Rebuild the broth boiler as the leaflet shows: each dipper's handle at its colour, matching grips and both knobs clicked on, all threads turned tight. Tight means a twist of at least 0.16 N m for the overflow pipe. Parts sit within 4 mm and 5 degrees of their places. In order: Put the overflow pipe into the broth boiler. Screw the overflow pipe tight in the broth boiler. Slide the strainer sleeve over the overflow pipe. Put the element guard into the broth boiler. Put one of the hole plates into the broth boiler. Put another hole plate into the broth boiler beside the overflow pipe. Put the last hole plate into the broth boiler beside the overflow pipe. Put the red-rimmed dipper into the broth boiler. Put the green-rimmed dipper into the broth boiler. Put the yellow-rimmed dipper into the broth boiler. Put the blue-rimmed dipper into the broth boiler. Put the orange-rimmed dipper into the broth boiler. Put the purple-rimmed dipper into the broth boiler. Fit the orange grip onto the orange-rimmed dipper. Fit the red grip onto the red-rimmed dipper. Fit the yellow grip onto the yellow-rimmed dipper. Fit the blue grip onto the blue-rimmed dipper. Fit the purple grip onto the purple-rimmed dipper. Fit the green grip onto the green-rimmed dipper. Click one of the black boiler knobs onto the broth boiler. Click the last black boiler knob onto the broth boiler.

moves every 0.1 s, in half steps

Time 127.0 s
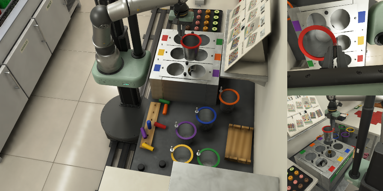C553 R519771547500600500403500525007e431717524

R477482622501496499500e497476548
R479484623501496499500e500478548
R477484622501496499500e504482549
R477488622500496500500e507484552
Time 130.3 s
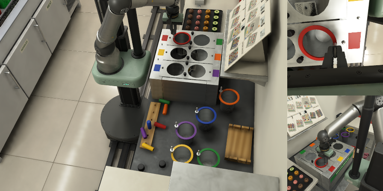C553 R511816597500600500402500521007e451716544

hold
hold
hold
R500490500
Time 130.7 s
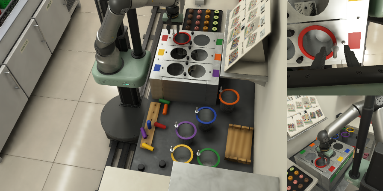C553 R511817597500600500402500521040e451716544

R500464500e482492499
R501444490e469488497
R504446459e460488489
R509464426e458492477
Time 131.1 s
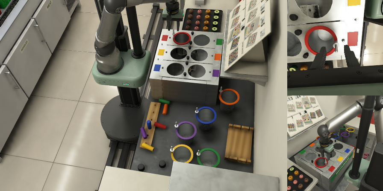C553 R511807593500600500402500521040e444714543

R511488398e462498465
R510504383e467504456
R509510376e473510450
R509512376499500501500e477512452
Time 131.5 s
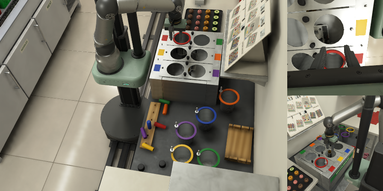C553 R513806569500600501402500521040e437714533

R510512374496500501500e483514458
R510510374492500503500e487514462
R510510374489500503500e492514466
R510510374487500501500e496516467
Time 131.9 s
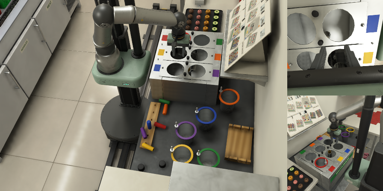C553 R515809541498600496402499521040e434718524

R510510374487500501500e499516467
R510510374486500503500e504518467
R511510373483500503500e507522467
R511510373483500503500e510524467
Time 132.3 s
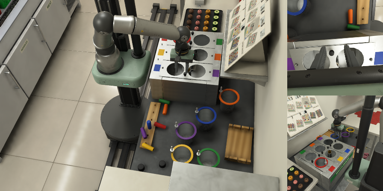C553 R517811513497599486402500521040e434722517

R513508374486500503500e514526466
R516508374484500501500e517528466
R516510374483500503500e520532466
R516510374483500503500e521536465
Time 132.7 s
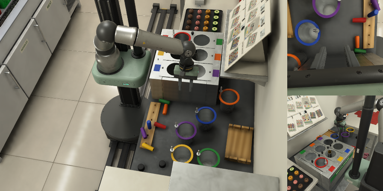C553 R520813485494597475402499521040e438729509

R516508374484500501500e523538466
R517508376487500501500e525542466
R518508374487500501500e530546465
R520508376487500501500e531550466
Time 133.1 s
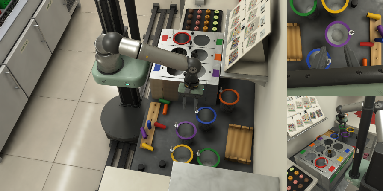C553 R523815457492594466402499521040e443738501

R520508376489500500500e535556467
R518510377492500500500e538564467
R518510380e545572469
R520510387e551580475
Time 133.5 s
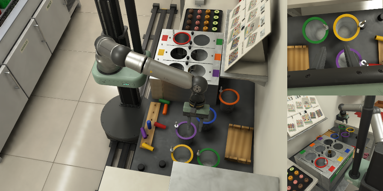C553 R526817430491592461402500521040e451752493

R517514401
R514518424
R509524455
R506526480
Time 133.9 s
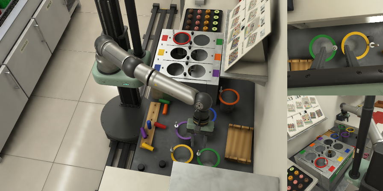C553 R528821413491592461402500521040e461768491

R504516493
hold
hold
hold
hold
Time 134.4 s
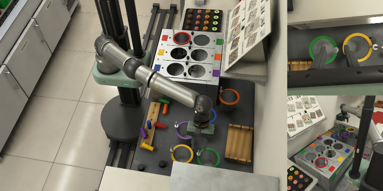C553 R529823412492591460402500521040e462769490

R500524500
R501548501
R501554499
R500544500
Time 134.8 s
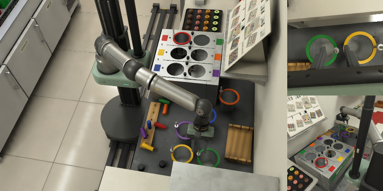C553 R529831412491591461402500521040e461771489

R500536500
R500526500
R500514500
hold
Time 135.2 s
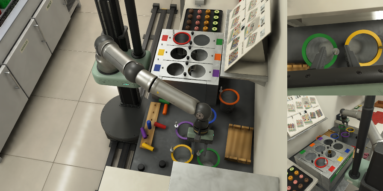C553 R529837412492591460402500521040e461773488

hold
R500500500500500500460
hold
hold
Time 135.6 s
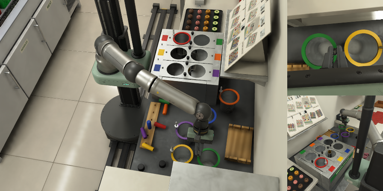C553 R529837412492591460402500521007e461773488

hold
R500494500
R500470500
R500442500
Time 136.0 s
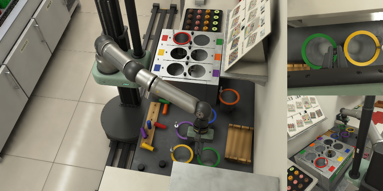C553 R529833412491591461402500521007e461772489

R501420501e504478510
R500410500e508480511
R500408500e516484516
R501408501
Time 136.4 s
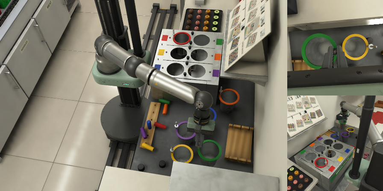C553 R529814412492592461402500521007e463768492

R500424503
R501440504
R500448503
R501448504
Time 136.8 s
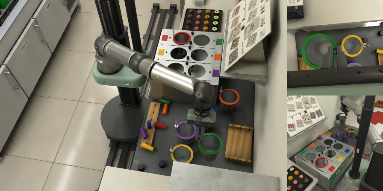C553 R529800413492592461402500521007e469767496

R503442514499498501500e545516531
R507426541501492504500e524482530
R507416561506486506500e496448524
R507438564508480506500e462428507
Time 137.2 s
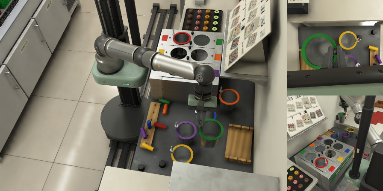C553 R530784423492592462401497513007e474763502

R510472558508478506500
R507482555507478507500
R510482561507476507500
R514488585513466510500
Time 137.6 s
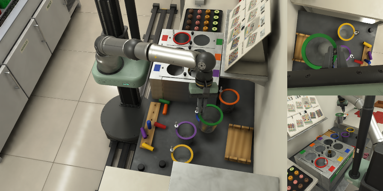C553 R532780436493594466401490494007e464750503

R517492613518452513500
R521494629521440513500
R521494629521436513500e473468513
R520494624523434511500e482480507
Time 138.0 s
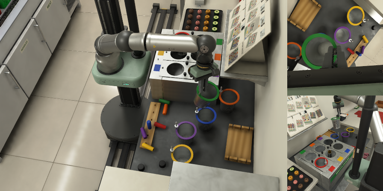C553 R537779463495598478415485449007e457740506

R521496623521432510500e489484508
R521496617521432507500e493488507
R521494617521432504500e497492506
R521494615521432501500e501496504
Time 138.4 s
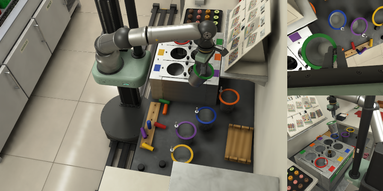C553 R541778489498600492453492412007e455737508

R523494613520432500500e507502504
R524496612518432499500e513506501
R523496613518432496500e516510501
R523494613518432493500e518512501
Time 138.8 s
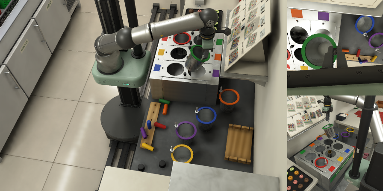C553 R546777514501600505503505400007e457738509

R524494612518432490500e524516501
R527494615517432489500e530518504
R525492616517432486500e534520509
R527492620516434484500e538522513
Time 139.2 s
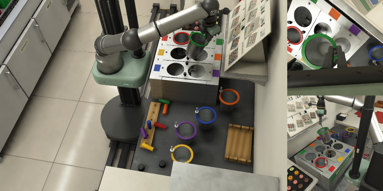C553 R552776540504598519553514416007e463742510

R527494623516434482500e545524517
R528494627514436480500e548524523
R527492626514440480500e549524530
R525492619511448480500e548520534
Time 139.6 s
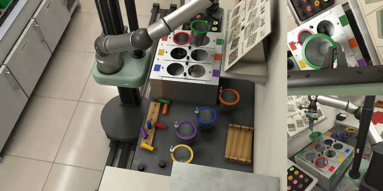C553 R558774567507595532587510452007e473747515

R524494606510456482500
R520500591508466486500
R517508571506474489500
R510518544504482490500
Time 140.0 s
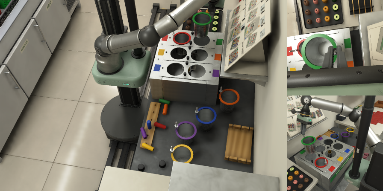C553 R563775585508592538597501475007e482750522

R503526520503488494500
R500518503
R500506500
hold
hold
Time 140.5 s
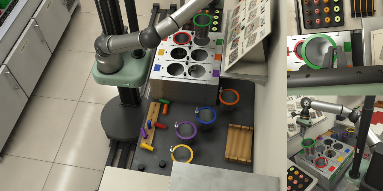C553 R563778587509592539598500478007e482752521

R501522499501498501500e504518490
R501544499e507528482
R501548499
R500538500
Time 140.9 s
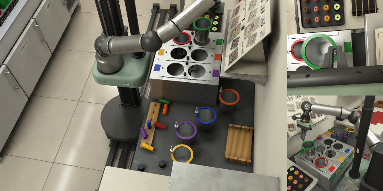C553 R563786586508591540598501479007e483756518

R500536500
R500540500
R499550499
R499562499e503530480
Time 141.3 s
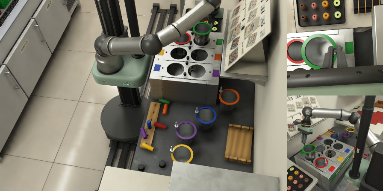C553 R563795587508591540598500479007e483759516

R500568500
R500566500
R500556500
R499544499
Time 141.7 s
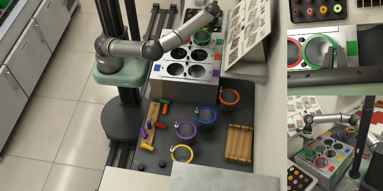C553 R563809587508591540598501479007e484765512

R499536499
R500524500
R500512500
R499504501
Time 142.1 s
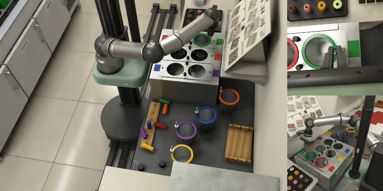C553 R563815586508591540598501479007e484767511

hold
hold
R500502500500500500533
hold
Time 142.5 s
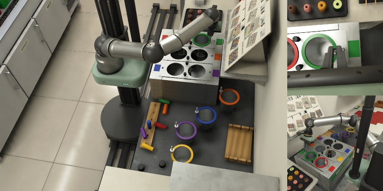C553 R563815586508591540598500479016e484767511

hold
hold
R500494500
R500468500e501496504
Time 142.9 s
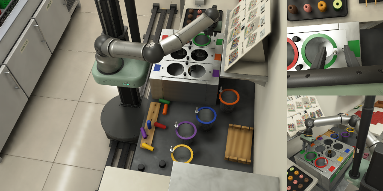C553 R563815586508591540598500479040e484767511

R497444494
R489448463
R477464426
R468488397e445502439
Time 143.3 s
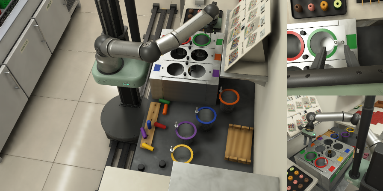C553 R560805578508591540598500479040e479763508

R463504384e439516431
R463510378
R460512378
R460512381e435518446
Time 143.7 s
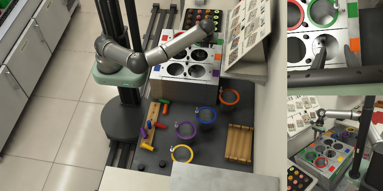C553 R552806552508591540598500479040e465766494

R460512378e436524450
R462512380e439518459
R459512380e442516465
R458512378492500503500e448508473
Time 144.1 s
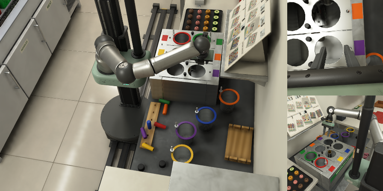C553 R543809526508591540598500479040e451770484

R458512376484500504500e453496482
R456512377477500506500e456484490
R453514374472500506500e459480493
R452514376467500507500e459480496
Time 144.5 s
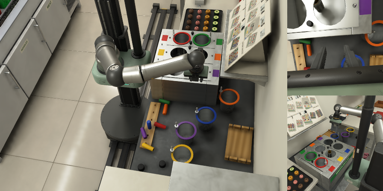C553 R533812498505597525598500479040e441768481

R451512374466500508500e462478499
R449512376466500506500e462478499
R446512376466500506500e460482497
R446510376467500507500e465488499
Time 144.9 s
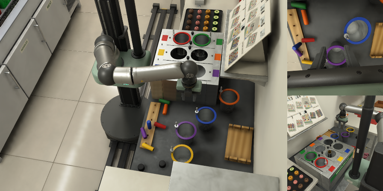C553 R521814471500600501598500479040e432764480

R448510377470500507500e467492499
R446510378475502506500e467498496
R448510380479502504500e469504494
R448512383487500501500e475512491
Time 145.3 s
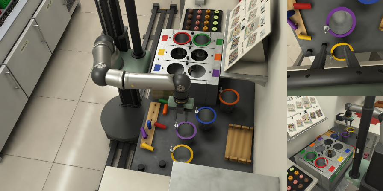C553 R509817444496598482598500478040e425764479

R451512388e482520490
R456514402e490524490
R466520424e496526490
R479526450
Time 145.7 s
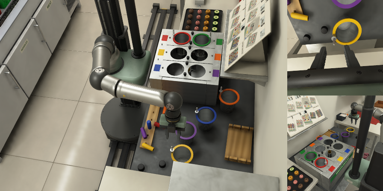C553 R500820423496598480598500479040e423769477

R490530473
R497520492
hold
R500500500
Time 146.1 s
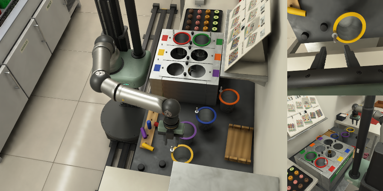C553 R498824419496598480598500479040e422771476

hold
R500504500
R501524501
R503544500
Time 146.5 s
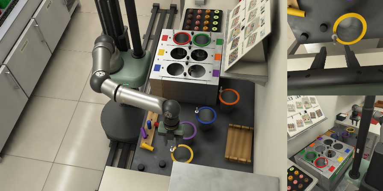C553 R498828419495598480598500479040e422772476

R501550499
R500544500
R499536501e496520493
R500526500e497518494
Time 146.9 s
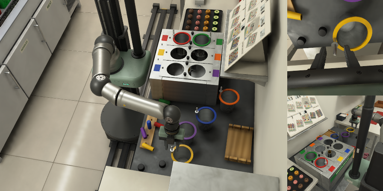C553 R498837419496598480598500479040e422776475

R500514500
hold
hold
hold
R500500500500500500460
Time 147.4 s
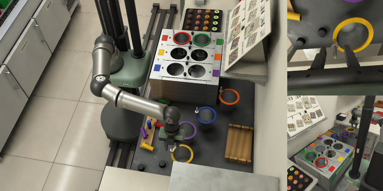C553 R498838419496598480598500479040e421777474

hold
hold
hold
R500484500
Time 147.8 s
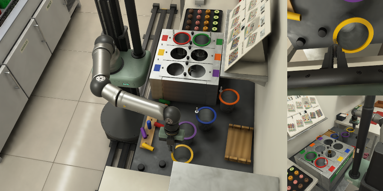C553 R498838419495598480598500479007e421777474

R500456500
R503428500
R503414500e508466511
R500408500e510466513
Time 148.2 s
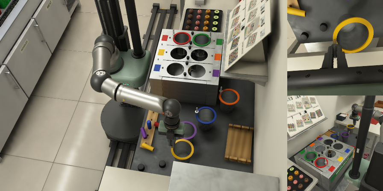C553 R499822419495598480598500479007e423771476

R497404500e513462516
R500396508e514454520
R497388520e510448524
R491388542e494444525
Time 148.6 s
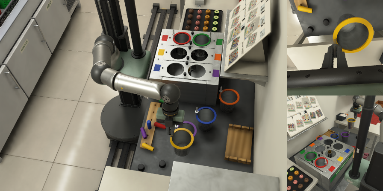C553 R498799422495598480598500479007e426761481

R487400569e472442525
R483424593e453444527
R480450610
R479472620e438436542
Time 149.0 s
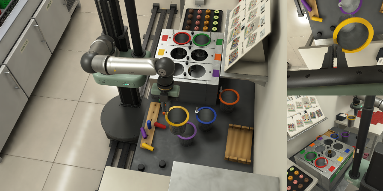C553 R494784444496598479598500479007e416749487

R477484624
R479488629
R482490626e458460537
R486490627e466466534
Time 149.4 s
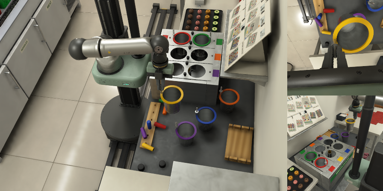C553 R490781471495598479598500479007e405737496

R490490626e477468534
R496490629e489468534
R501490629e499468535
R508488627e510468535
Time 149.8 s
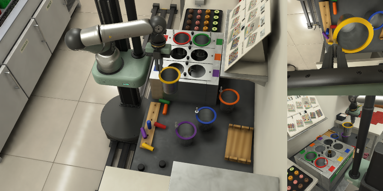C553 R490779499495598479598500479007e402730504

R514488627e521468535
R520488627e531468537
R524488626
R530488626
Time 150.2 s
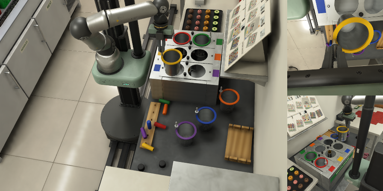C553 R494776527495598479598500479007e409722513

R532488626
R535488623
R535488620
R530496612
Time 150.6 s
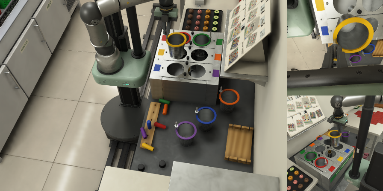C553 R502774553495598480598501479007e420714527

R524508595
R514520568
R507528538
R501524518
